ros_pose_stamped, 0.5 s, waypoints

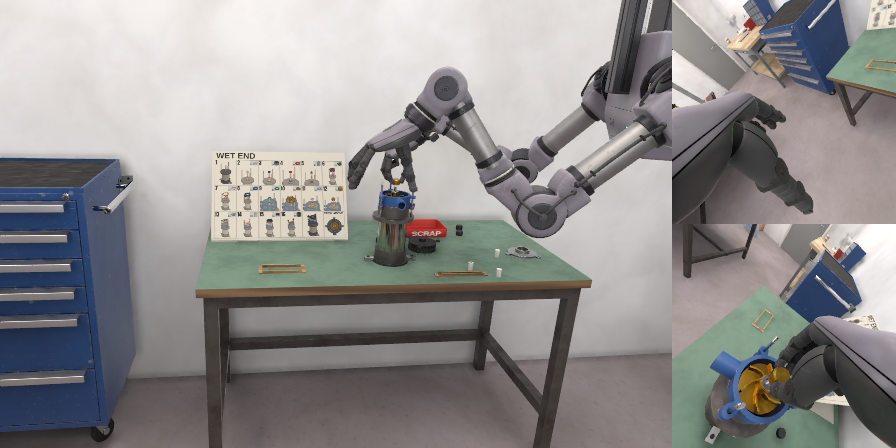R 611 -363 282, 0 0 -100, 94 34 0, 18, tips 15 29 124, 22 62 126, 5 61 125, -12 43 56, -28 40 51. L 590 285 412, 0 0 -100, -100 0 0, 96, tips 15 12 123, 26 -105 124, 5 -106 125, -16 -106 122, -40 -102 103. Base. Camera 493 1326 653, 17 -94 -30, -98 -19 4
right_pose: {position: {x: 0.6112, y: -0.3627, z: 0.2815}, orientation: {x: -0.574, y: -0.819, z: 0.001, w: 0.000}}
right_gripper: {position: 0.0175}
right_thumb: {thumb_x: 0.0150, thumb_y: 0.0290, thumb_z: 0.1242}
right_index: {index_x: 0.0217, index_y: 0.0618, index_z: 0.1257}
right_middle: {middle_x: 0.0050, middle_y: 0.0613, middle_z: 0.1249}
right_ring: {ring_x: -0.0118, ring_y: 0.0433, ring_z: 0.0556}
right_little: {little_x: -0.0278, little_y: 0.0404, little_z: 0.0507}
left_pose: {position: {x: 0.5896, y: 0.2852, z: 0.4123}, orientation: {x: 0.707, y: -0.707, z: 0.000, w: 0.000}}
left_gripper: {position: 0.0960}
left_thumb: {thumb_x: 0.0150, thumb_y: 0.0120, thumb_z: 0.1231}
left_index: {index_x: 0.0259, index_y: -0.1055, index_z: 0.1244}
left_middle: {middle_x: 0.0050, middle_y: -0.1062, middle_z: 0.1253}
left_ring: {ring_x: -0.0161, ring_y: -0.1063, ring_z: 0.1217}
left_little: {little_x: -0.0397, little_y: -0.1020, little_z: 0.1032}
base: {forward: 0.0000, left: 0.0000, turn_left: 0.000}

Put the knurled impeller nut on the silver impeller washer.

right_pose: {position: {x: 0.6110, y: -0.3629, z: 0.2645}, orientation: {x: -0.574, y: -0.819, z: 0.002, w: 0.000}}
right_gripper: {position: 0.0026}
right_thumb: {thumb_x: 0.0187, thumb_y: 0.0568, thumb_z: 0.1139}
right_index: {index_x: 0.0208, index_y: 0.0459, index_z: 0.1205}
right_middle: {middle_x: 0.0050, middle_y: 0.0496, middle_z: 0.1198}
right_ring: {ring_x: -0.0116, ring_y: 0.0434, ring_z: 0.0555}
right_little: {little_x: -0.0274, little_y: 0.0397, little_z: 0.0514}
left_pose: {position: {x: 0.5898, y: 0.2851, z: 0.4124}, orientation: {x: 0.707, y: -0.707, z: 0.000, w: 0.000}}
left_index: {index_x: 0.0259, index_y: -0.1054, index_z: 0.1244}
base: {forward: 0.0001, left: 0.0000, turn_left: 0.000}
